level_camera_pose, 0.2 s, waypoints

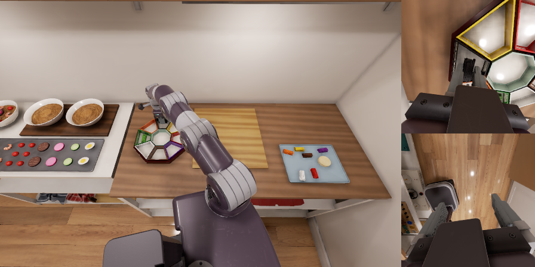R 523 591 -416, 0 100 0, 21 0 -98, 94. L -221 780 621, 0 100 2, 0 2 -100, 22. Base. Head 78 56. Camera 844, 0 83 56, 100 0 0
R631648146500600500521500402094 L445695405500600502500502400022 B500500500 E500500

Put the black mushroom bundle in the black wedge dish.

L444695406499600502499502400020 E499500
